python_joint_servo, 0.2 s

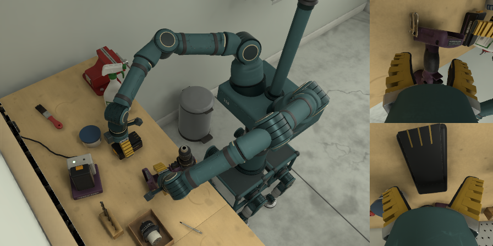R joints 20 65 43 65 -63 72 -152, 700 -179 53, 5 0 -100, -3 100 0, 87. L joints 4 58 9 68 11 62 -13, 661 56 83, -12 -60 -79, -13 -78 61, 65. Torso joints 222. Camera 998 565 1234, -39 -46 -80, -79 61 3
right.servo_j([0.350, 1.132, 0.748, 1.134, -1.108, 1.252, -2.653])
right.gripper.move(0.087)
left.servo_j([0.073, 1.010, 0.159, 1.183, 0.188, 1.078, -0.227])
left.gripper.move(0.065)
torso.move(0.222)

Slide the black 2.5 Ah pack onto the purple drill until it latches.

right.servo_j([0.352, 1.160, 0.730, 1.129, -1.120, 1.221, -2.651])
left.gripper.move(0.063)
